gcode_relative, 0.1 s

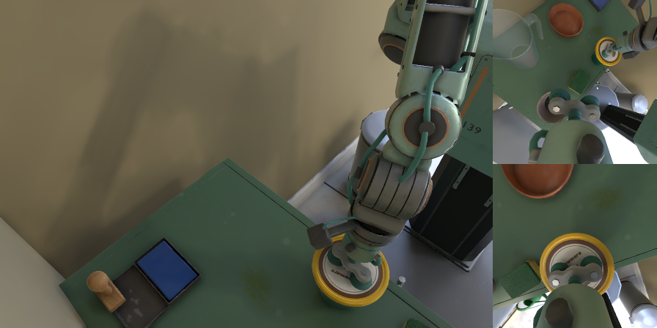R 509 -68 83, 22 -2 -98, -14 -99 -1, 0. L 525 176 232, 12 -47 -87, -87 -47 13, 40. Camera 770 14 639, -42 -48 -77, -71 70 -5

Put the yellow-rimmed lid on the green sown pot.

T1 G91 G1 X-0.2 Y0.1 Z-2.6
